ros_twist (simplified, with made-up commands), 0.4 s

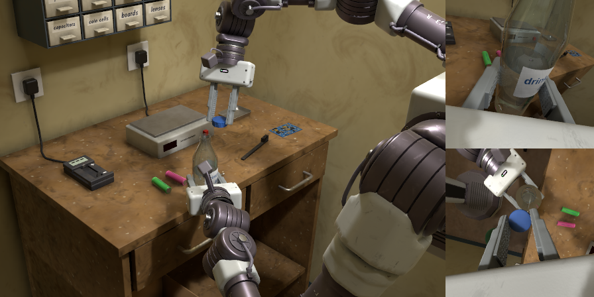R 597 -5 226, -17 37 -91, 90 43 0, 32. L 619 20 88, 83 -54 -14, -55 -84 0, 54. Camera -123 754 721, 60 -65 -47, -72 -69 3

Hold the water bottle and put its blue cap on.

right_twist: {linear: {x: 0.008, y: 0.003, z: 0.027}, angular: {x: 0.00, y: 0.00, z: 0.08}}
right_gripper: {position: 0.027}
left_twist: {linear: {x: -0.018, y: -0.011, z: 0.000}, angular: {x: 0.00, y: 0.00, z: 0.00}}
left_gripper: {position: 0.049}
